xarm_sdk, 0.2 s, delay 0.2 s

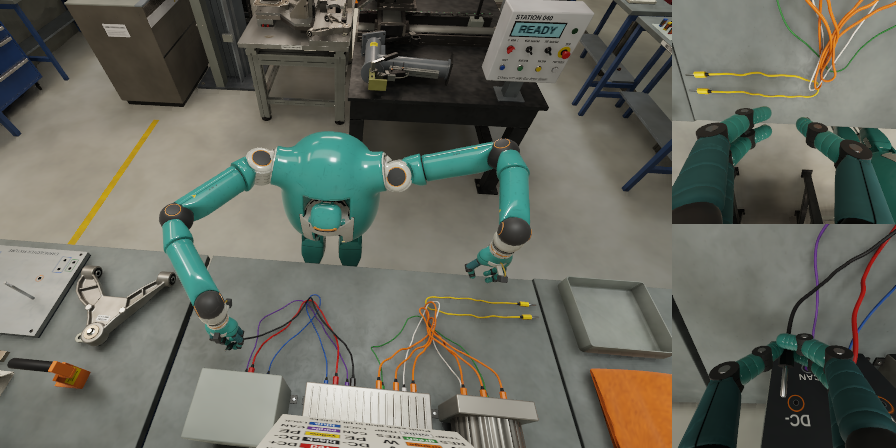R 569 -259 946, 11 0 -99, -6 100 -1, 0, tips 0 -9 144, 12 0 141, -12 16 147. L 344 497 1074, 0 -1 -100, 0 -100 1, 26, tips 0 22 145, 12 -22 147, -12 -21 146. Base. Camera 849 95 1972, -59 -5 -80, -8 100 0
right.set_servo_cartesian([569.3, -258.9, 945.8, -179.3, 6.1, -176.3])
right.set_gripper_position(1)
right.move_thumb(0.0, -9.2, 144.3)
right.move_index(11.5, 0.4, 140.5)
right.move_middle(-11.5, 15.7, 147.2)
left.set_servo_cartesian([344.1, 497.2, 1074.5, 179.6, 0.1, -0.2])
left.set_gripper_position(178)
left.move_thumb(0.0, 22.1, 145.5)
left.move_index(11.5, -21.7, 146.6)
left.move_middle(-11.5, -21.1, 146.2)
base.move(0.0, 0.0, 0.0)

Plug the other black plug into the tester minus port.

right.set_servo_cartesian([505.9, -299.0, 913.2, -179.7, 5.8, -185.1])
right.set_gripper_position(0)
right.move_thumb(0.0, 6.5, 135.9)
right.move_index(11.5, -0.5, 140.2)
right.move_middle(-11.5, -10.5, 134.7)
left.set_servo_cartesian([343.9, 497.0, 1074.7, 179.7, 0.1, -0.2])
left.move_thumb(0.0, 22.0, 145.7)
left.move_index(11.5, -22.3, 146.3)
left.move_middle(-11.5, -21.0, 146.1)
base.move(0.1, 0.1, 0.0)
